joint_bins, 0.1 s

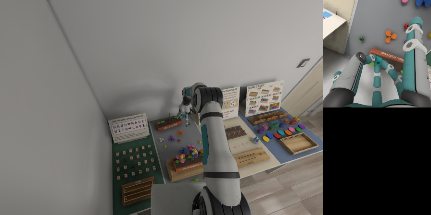R joints 3 64 67 0 49 -79, 723 -40 160, -1 0 -100, 24 97 0, 13, tips 0 -14 146, 102 -33 139, 9 13 147, -8 11 146, -104 -34 136. Torso joints 824. Base. Camera 24 183 1009, 69 -4 -73, -5 -100 0

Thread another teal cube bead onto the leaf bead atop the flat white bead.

124 137 108 127 139 138 0 128 128 128 128 128 128 128 128 128 128 128 128 131 129 130 128 128 128 128
